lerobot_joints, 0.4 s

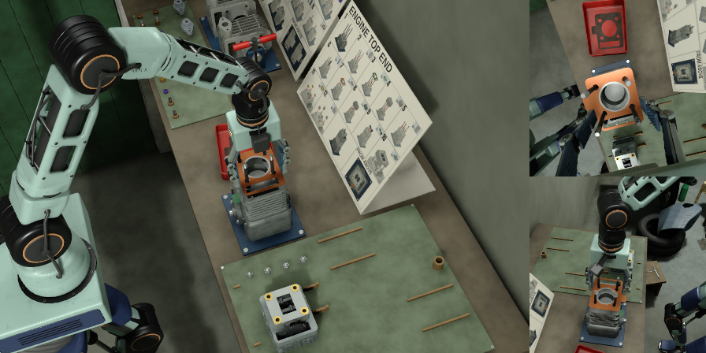R joints -12 26 4 110 -3 44 -73, 470 118 189, 0 0 -100, 100 0 0, 91. Torso joints 400. Base. Camera 258 -830 1469, 14 58 -80, 95 -31 -7
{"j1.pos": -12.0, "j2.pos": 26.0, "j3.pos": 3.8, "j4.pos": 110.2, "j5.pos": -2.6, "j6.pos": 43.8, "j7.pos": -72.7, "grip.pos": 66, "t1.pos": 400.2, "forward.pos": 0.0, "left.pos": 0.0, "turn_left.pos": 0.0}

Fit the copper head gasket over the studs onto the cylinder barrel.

{"j1.pos": -11.6, "j2.pos": 26.3, "j3.pos": 4.0, "j4.pos": 110.6, "j5.pos": -2.4, "j6.pos": 43.0, "j7.pos": -73.2, "grip.pos": 59, "t1.pos": 400.2, "forward.pos": 0.0, "left.pos": 0.0, "turn_left.pos": 0.0}
